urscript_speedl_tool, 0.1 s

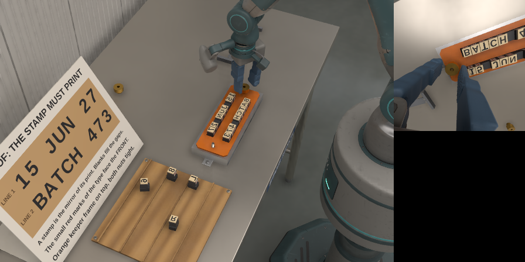R 124 1067 1093, 0 100 0, -87 0 -49, 36. Base. Camera 1129, 0 76 66, 100 0 0

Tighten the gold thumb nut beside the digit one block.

speedl(in_tool([0.035, -0.004, -0.005, 0.01, 0.00, -2.14]), a=5)
rq_move(153)
set_base([0.000, 0.000, 0.00])
